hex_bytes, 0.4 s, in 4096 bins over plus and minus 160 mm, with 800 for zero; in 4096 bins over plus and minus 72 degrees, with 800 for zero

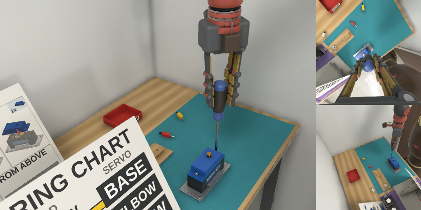R 120 390 618, 0 100 0, 97 0 25, 32. Camera 613, -3 55 84, 100 5 0

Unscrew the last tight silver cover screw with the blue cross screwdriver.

7EB7F36F37FE7FEA56D46
